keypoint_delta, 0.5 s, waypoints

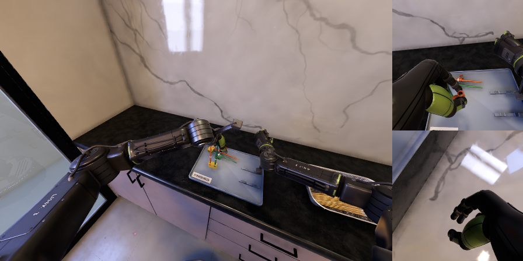R 390 472 534, 81 15 57, -58 1 82, 18, tips 15 31 124, 23 63 125, 7 63 125, -10 40 66, -21 39 59. L 119 401 386, 45 89 -2, -6 1 -100, 2, tips 16 -34 124, 16 -59 125, 6 -44 66, -10 -41 59, -21 -41 53. Base. Camera 607, 0 62 78, 100 0 0

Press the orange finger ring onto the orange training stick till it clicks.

R500500500502500496497500504t500500500i500500500m500500500r500500500l500500499 L467465562490499471502498458t501496499i500504499m500500500r501500501l501500500
